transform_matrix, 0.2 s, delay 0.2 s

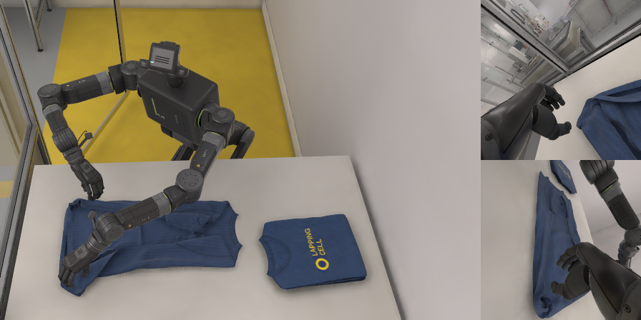R 529 -32 892, 23 3 -97, -8 100 1, 35, tips 15 22 124, 21 72 126, 4 71 125, -13 72 122, -27 73 110. L 809 169 891, 27 6 -96, -88 42 -22, 36, tips 15 -21 125, 21 -72 126, 4 -72 125, -13 -72 122, -28 -75 109. Base. Camera 1249 968 2465, -57 -31 -76, -55 83 8
right matrix: -0.969 -0.083 0.231 0.529 -0.079 0.996 0.029 -0.032 -0.232 0.010 -0.973 0.892; gripper: 0.035; thumb: 0.015 0.022 0.124; index: 0.021 0.072 0.126; middle: 0.004 0.071 0.125; ring: -0.013 0.072 0.122; little: -0.027 0.073 0.110
left matrix: -0.391 -0.879 0.272 0.809 -0.905 0.421 0.060 0.169 -0.167 -0.223 -0.960 0.891; gripper: 0.036; thumb: 0.015 -0.021 0.125; index: 0.021 -0.072 0.126; middle: 0.004 -0.072 0.125; ring: -0.013 -0.072 0.122; little: -0.028 -0.075 0.109
base: 0.000 0.000 0.000

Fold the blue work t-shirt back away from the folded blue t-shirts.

right matrix: -0.917 -0.313 0.247 0.528 -0.303 0.950 0.081 -0.030 -0.260 -0.001 -0.966 0.873; index: 0.021 0.071 0.126; little: -0.027 0.074 0.110
left matrix: -0.469 -0.845 0.255 0.805 -0.858 0.505 0.097 0.178 -0.210 -0.173 -0.962 0.870; gripper: 0.037; ring: -0.013 -0.072 0.121
